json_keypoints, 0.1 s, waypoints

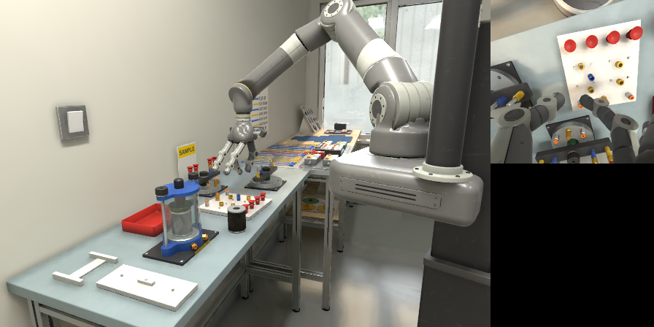R 625 -56 979, 0 2 -100, -4 100 2, 23, tips 0 -24 176, 30 124 157, 0 22 179, -30 125 157. Base. Camera -173 772 1257, 67 -71 -22, -73 -69 -3
{"arm": {"points": [624.6, -58.5, 1099.0, 625.6, -77.7, 978.6, 623.9, -34.7, 979.4], "thumb": [0.0, -24.0, 175.7], "index": [30.3, 124.2, 157.1], "middle": [0.0, 22.3, 178.5], "ring": [-30.3, 124.6, 156.8]}, "base": [0.0, 0.0, 0.000]}

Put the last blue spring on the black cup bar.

{"arm": {"points": [617.2, -35.3, 1084.9, 617.8, -53.4, 964.4, 616.8, -11.0, 965.5], "thumb": [0.0, -23.2, 175.8], "index": [30.3, 123.5, 157.8], "middle": [0.0, 21.7, 178.6], "ring": [-30.3, 124.7, 157.1]}, "base": [0.0, 0.0, 0.001]}
